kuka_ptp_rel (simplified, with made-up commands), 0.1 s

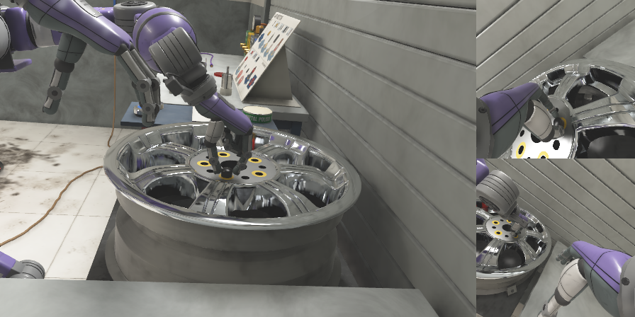R joints 146 84 -71 128 91 -93 43, 418 -311 1043, 0 0 -100, 100 0 0, 96, tips 15 -12 123, 21 106 124, 4 106 125, -13 107 122. L joints 133 3 -96 79 63 -78 81, 602 -111 888, 0 -1 -100, -100 0 0, 10, tips 15 -30 124, 15 -64 125, 6 -45 62, -10 -43 56. Torso joints 289. Base. Camera 525 -830 1197, 12 92 -37, 99 -9 10

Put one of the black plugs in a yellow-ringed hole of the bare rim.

L: PTP_REL {A1 0.32, A2 0.02, A3 0.34, A4 -0.04, A5 0.29, A6 -0.32, A7 -0.27}
L: GRIP(14.9)
L: SET_thumb({thumb_x 0.0, thumb_y 3.7, thumb_z 0.0})
L: SET_index({index_x 0.0, index_y -3.2, index_z 0.0})
L: SET_middle({middle_x 0.0, middle_y 0.5, middle_z 2.0})
L: SET_ring({ring_x 0.0, ring_y -0.3, ring_z 1.3})
